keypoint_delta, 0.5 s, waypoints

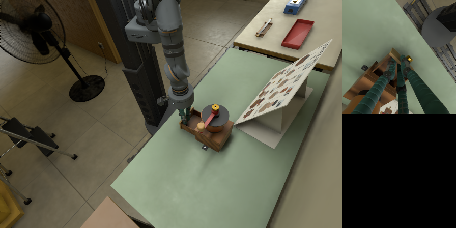R -37 709 493, 1 100 -1, -79 1 61, 14. Base. Camera 759, -12 80 59, 99 15 0

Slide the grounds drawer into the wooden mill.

R513500495487500507509500489 B500500500
